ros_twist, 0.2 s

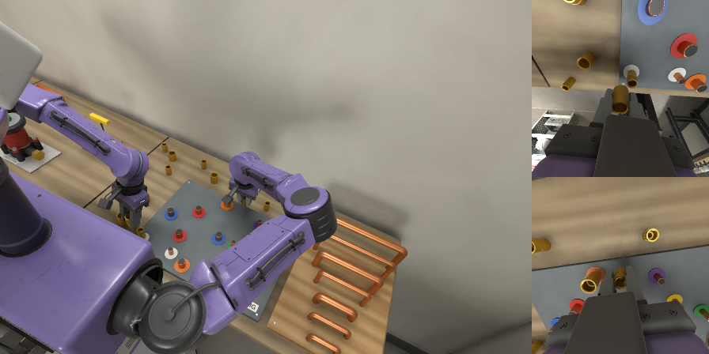R 562 -147 927, 18 0 -98, 0 -100 0, 21. L 301 108 964, -21 4 -98, -17 -98 -1, 28. Base. Camera -39 -369 1741, 66 18 -73, 40 -91 14

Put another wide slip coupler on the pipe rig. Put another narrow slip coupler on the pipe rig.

right_twist: {linear: {x: -0.157, y: -0.171, z: 0.004}, angular: {x: 0.00, y: 0.00, z: 0.00}}
right_gripper: {position: 0.000}
left_twist: {linear: {x: 0.091, y: -0.175, z: -0.045}, angular: {x: 0.00, y: 0.00, z: 0.24}}
left_gripper: {position: 0.000}
cmd_vel: {linear: {x: 0.000, y: 0.000}, angular: {z: 0.00}}
